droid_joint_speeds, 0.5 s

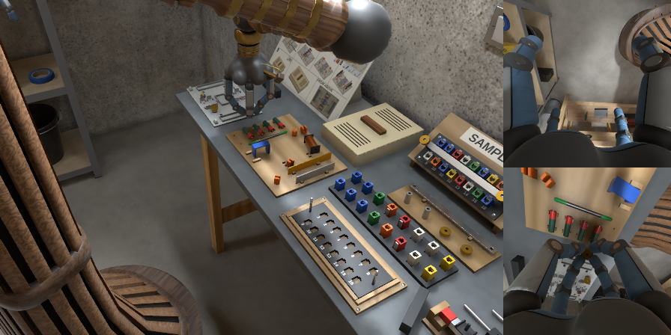R joints 49 69 -113 111 62 -78 -58, 562 -170 85, -1 -1 -100, -60 80 0, 19, tips 0 -19 179, 19 0 179, 0 20 178, -19 0 179. L joints 3 75 94 125 -75 -96 -15, 293 654 277, 0 0 -100, 39 -92 0, 195, tips 0 110 179, 110 0 179, 0 -110 179, -110 0 179. Torso joints 532. Base. Camera -300 -780 788, 61 43 -66, 57 -82 0

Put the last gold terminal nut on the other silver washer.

[-0.68, 0.09, 0.08, -0.38, 0.20, 0.13, -1.09, 0.98, 0.000, 0.000, 0.000, 0.000, 0.000, 0.000, 0.000, 0.000, 0.000, 0.000, 0.000, 0.000, 0.00, 0.00, 0.00, 0.00, 0.01, 0.00, 0.00, 0.00, 0.000, 0.000, 0.000, 0.000, 0.000, 0.000, 0.000, 0.000, 0.000, 0.000, 0.000, 0.000, 0.003, 0.000, 0.000, 0.000]
